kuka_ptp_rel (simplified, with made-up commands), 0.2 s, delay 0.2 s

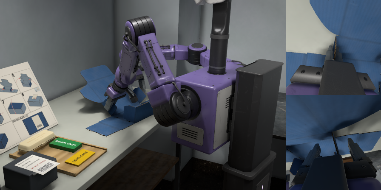R joints 101 23 77 64 -22 -125 82, 559 -146 892, -29 -1 -96, 3 -100 0, 84. L joints 148 -6 28 107 -56 -29 88, 557 59 884, 53 0 -85, 3 -100 1, 6. Torso joints 639. Base. Camera -559 1136 1475, 61 -72 -33, -76 -65 1

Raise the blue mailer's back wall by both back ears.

R: PTP_REL {A1 -0.05, A2 0.02, A3 0.01, A4 -0.03, A5 0.02, A6 0.01, A7 -0.05}
R: GRIP(44.0)
L: GRIP(0.0)
